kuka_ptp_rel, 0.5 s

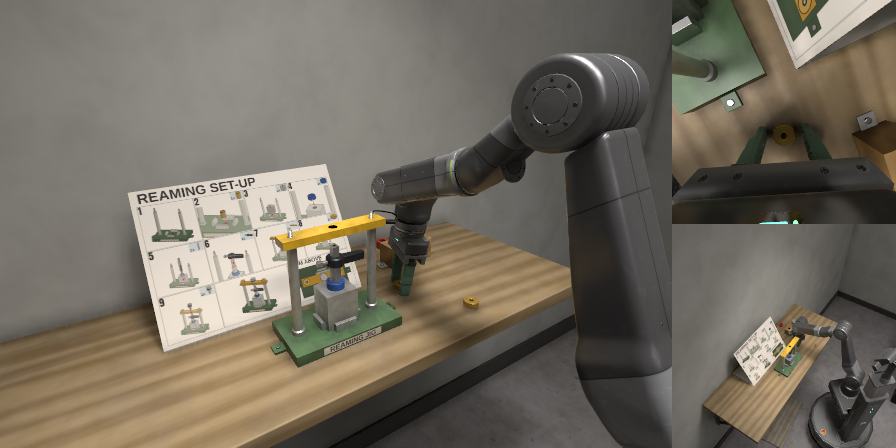R joints -45 32 77 8 69 -73, 448 343 15, -6 13 -99, 91 42 0, 50. Torso joints 257. Base. Camera -289 275 435, 90 26 -35, 26 -96 -4

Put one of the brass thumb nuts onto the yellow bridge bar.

PTP_REL {A1 -0.13, A2 -0.20, A3 0.33, A4 -0.12, A5 -0.52, A6 0.17}
GRIP(0.0)
